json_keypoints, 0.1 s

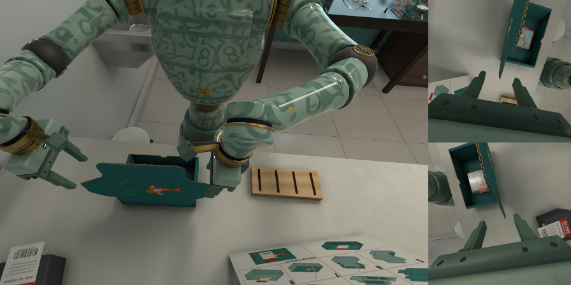R 578 -236 227, -4 23 -97, 100 9 -2, 60. L 557 77 226, 1 -25 -97, -100 -8 1, 60. Base. Camera 775 88 682, -58 -3 -82, -11 99 5
{"right": {"points": [582.3, -263.3, 343.4, 538.2, -239.2, 227.4, 617.4, -232.2, 226.0]}, "left": {"points": [555.7, 106.7, 342.3, 517.7, 73.5, 226.4, 597.0, 80.3, 225.8]}, "base": [0.0, 0.0, 0.000]}

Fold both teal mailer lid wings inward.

{"right": {"points": [583.3, -256.1, 314.8, 546.0, -231.7, 198.7, 611.2, -225.3, 197.5]}, "left": {"points": [549.5, 99.0, 313.8, 518.7, 66.2, 197.8, 584.0, 72.3, 197.3]}}
